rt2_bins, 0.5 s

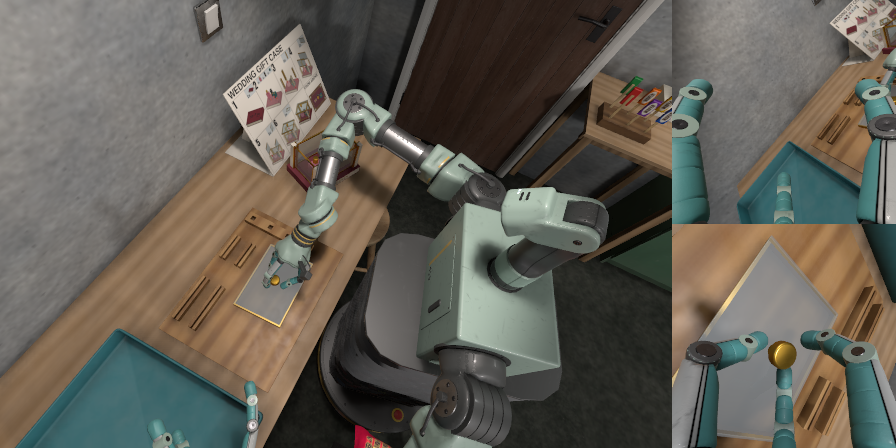R 459 7 45, 30 52 -80, 95 -9 30, 39, tips 0 -27 146, 24 14 147, -24 14 147. L 458 338 322, 68 -73 -7, -73 -68 -10, 142, tips 0 82 147, 71 -41 147, -71 -41 147. Camera 332 302 928, 1 -50 -86, -96 -24 13

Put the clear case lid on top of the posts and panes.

0 128 128 128 128 128 128 212 128 135 128 122 124 128 135 125 128 128 128 128 128 128 128 0 128 128 128 128 128 128 128 128 128
